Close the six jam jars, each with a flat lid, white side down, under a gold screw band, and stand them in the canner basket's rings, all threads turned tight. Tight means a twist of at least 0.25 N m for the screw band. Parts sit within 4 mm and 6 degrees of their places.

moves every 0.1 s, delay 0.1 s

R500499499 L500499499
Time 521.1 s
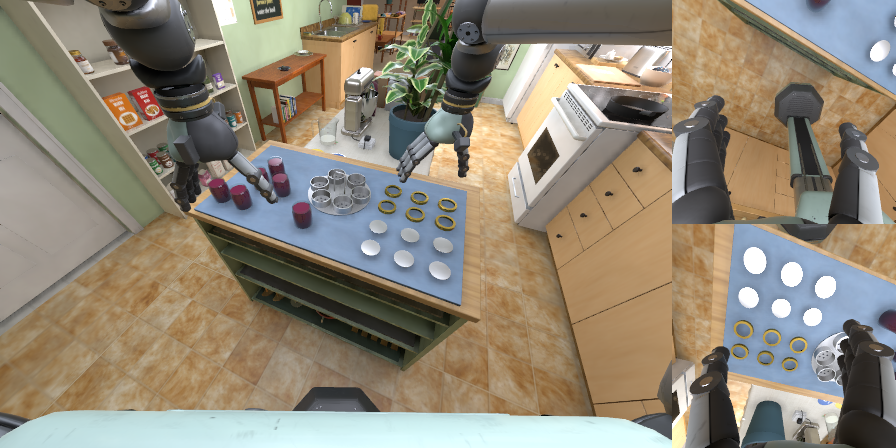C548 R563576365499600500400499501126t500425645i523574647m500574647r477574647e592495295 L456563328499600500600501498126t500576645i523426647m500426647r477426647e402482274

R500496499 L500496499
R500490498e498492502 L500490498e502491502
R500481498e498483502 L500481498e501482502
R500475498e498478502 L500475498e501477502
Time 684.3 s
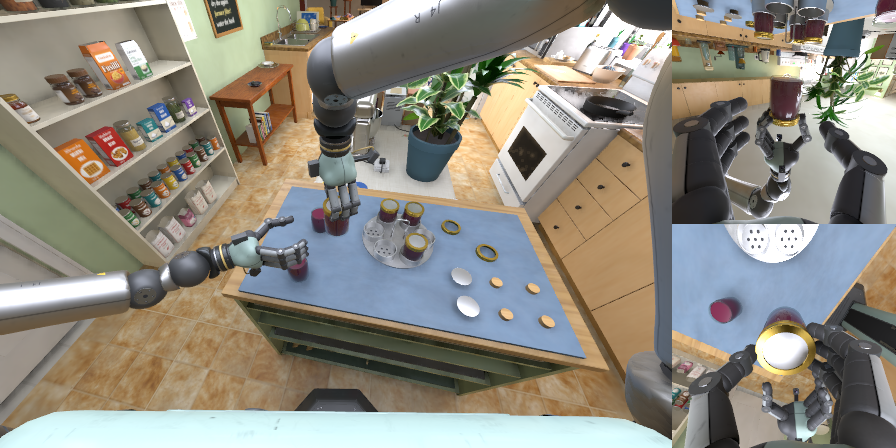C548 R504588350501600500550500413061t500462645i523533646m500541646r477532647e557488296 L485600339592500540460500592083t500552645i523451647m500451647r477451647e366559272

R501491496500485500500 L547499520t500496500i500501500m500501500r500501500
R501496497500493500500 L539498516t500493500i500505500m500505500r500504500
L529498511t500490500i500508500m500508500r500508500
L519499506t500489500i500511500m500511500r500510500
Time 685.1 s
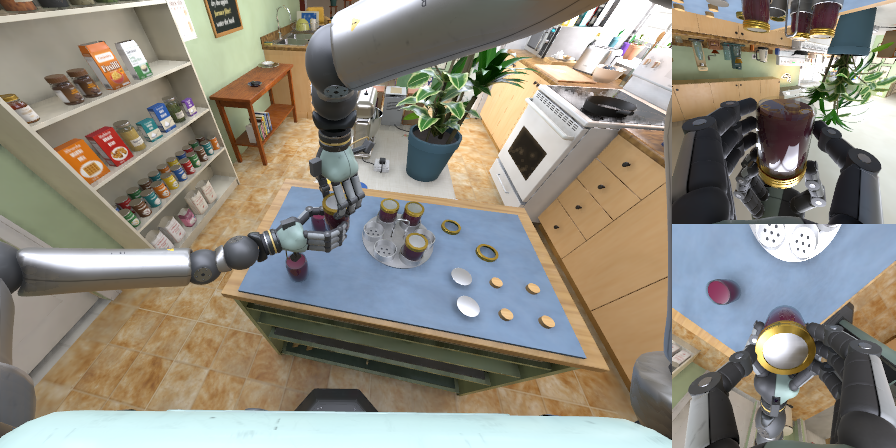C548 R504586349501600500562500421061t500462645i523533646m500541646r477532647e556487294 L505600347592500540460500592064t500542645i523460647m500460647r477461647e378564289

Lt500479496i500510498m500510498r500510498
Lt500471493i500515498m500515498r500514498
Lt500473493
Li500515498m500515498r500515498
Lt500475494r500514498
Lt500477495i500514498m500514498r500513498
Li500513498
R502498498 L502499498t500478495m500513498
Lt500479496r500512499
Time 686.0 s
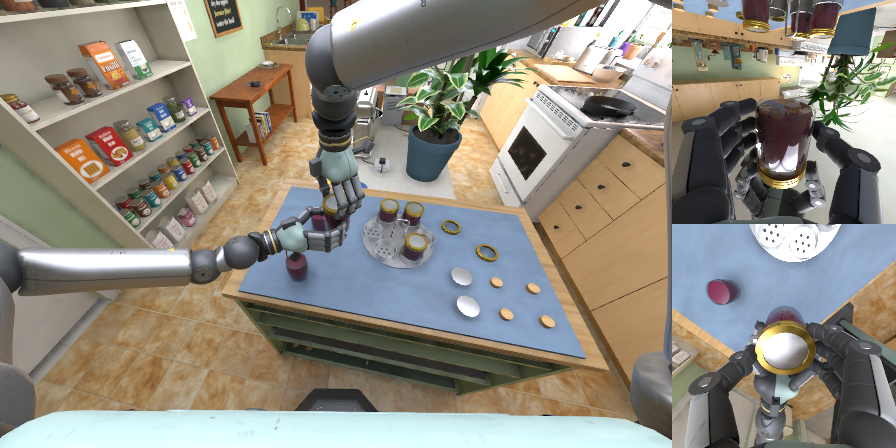C548 R504586349501600500562499421061t500462645i523533646m500541646r477532647e556487294 L505600347592500540460500592060t500539645i523462646m500462646r477462646e378564289

hold
hold
R501498499500512501500
R501499499500525500500 L501499499
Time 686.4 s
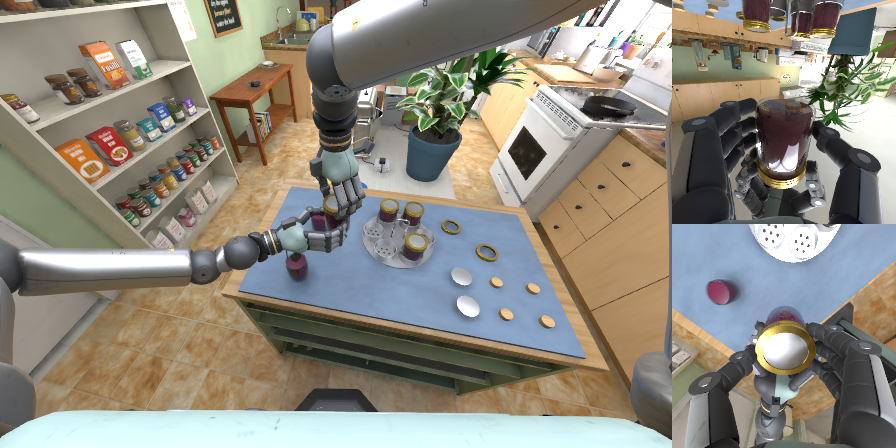C548 R504586349501600500556500417061t500462645i523533646m500541646r477532647e557487295 L505600347592500540460500592060t500540645i523462646m500462646r477462647e378564289

R502500499500540500500
R502500499501552500500
R502500498500557500500
R502500498500556500500e505514512
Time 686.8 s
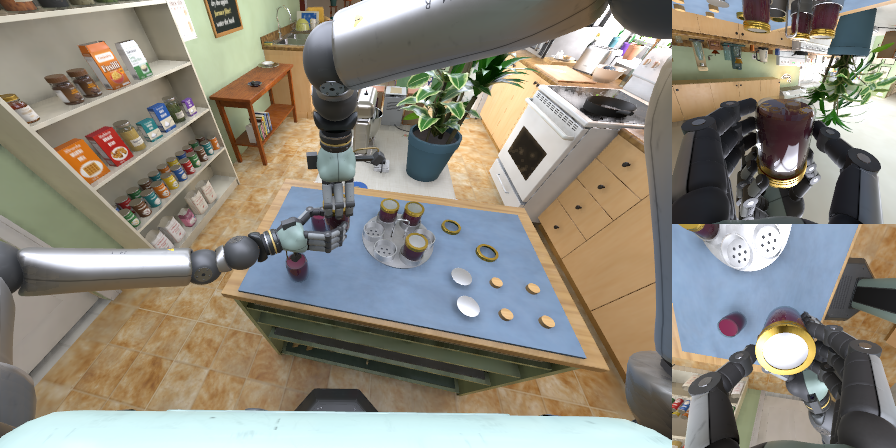C548 R504586349501600500490500400061t500462645i523533646m500541646r477532647e560492299 L505600347592500540460500592060t500540645i523462646m500462646r477462647e378564289

R502500497500558500500
R502500497500557500500e505514511
R502500497500557500500
R502500497500558500500e503512508
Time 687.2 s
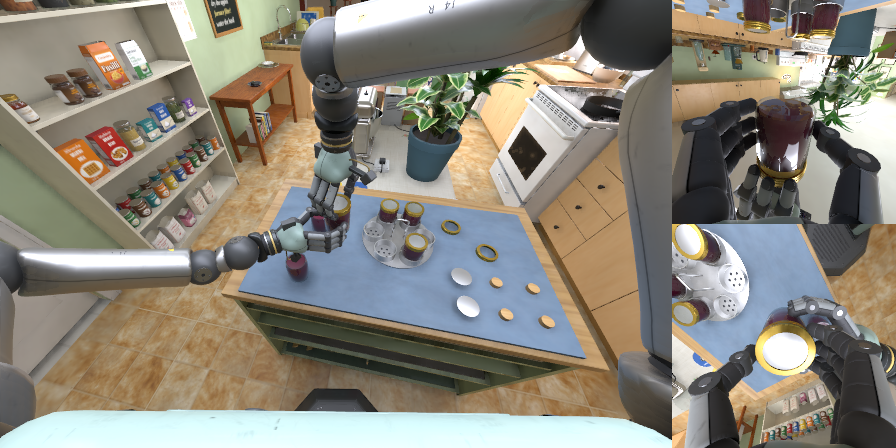C548 R505586349501600500419501442061t500462645i523533646m500541646r477532647e563497304 L505600347592500540460500592060t500540645i523462646m500462646r477462647e378564289

R501500497500558501500e501506504
R501500497500556501500e500502502
R501499497500546501500e499501501
R501500497500535500500
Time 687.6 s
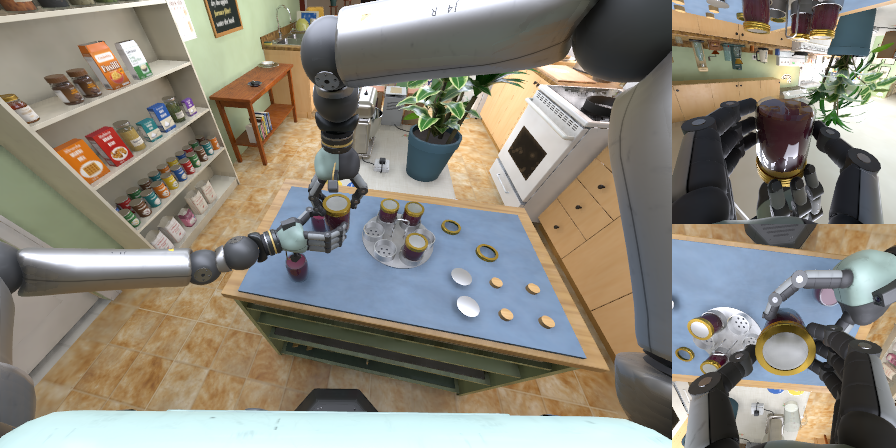C548 R505587348500600500401501516061t500462645i523533646m500541646r477532647e564498304 L505600347592500540460500592060t500540645i523462646m500462646r477462647e378564289

R501500498500525500500e500504503
R501500498500517501500e499500501
R501500498500515501500e498497498
R501500497500514500500 Li500511499m500512499r500511498
